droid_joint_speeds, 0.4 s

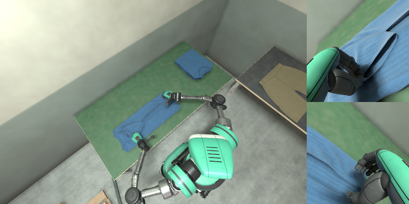R joints 83 49 -71 102 52 -75 52, 598 -179 126, 0 0 -100, 100 0 0, 50, tips 15 14 125, 21 80 125, 4 79 125, -12 80 122, -27 82 109. L joints 90 71 -102 123 25 -53 77, 525 236 32, 21 2 -98, -98 1 -21, 0, tips 16 -45 121, 21 -55 124, 4 -56 124, -12 -53 122, -27 -55 110. Torso joints 211. Base. Camera 195 259 1366, 34 -24 -91, -65 -76 -4

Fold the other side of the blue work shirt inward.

[0.00, 0.00, 0.00, 0.00, 0.00, 0.00, 0.00, 0.48, 0.000, 0.000, 0.000, 0.000, 0.000, 0.000, 0.000, 0.000, 0.000, 0.000, 0.000, 0.000, 0.000, 0.000, 0.000, -0.11, 0.15, -0.01, 0.20, -0.31, -0.01, 0.18, 1.00, 0.000, 0.000, 0.000, 0.000, 0.000, 0.000, 0.000, 0.000, 0.000, 0.000, 0.000, 0.000, 0.000, 0.000, 0.000, 0.000, 0.000, 0.000, 0.000]
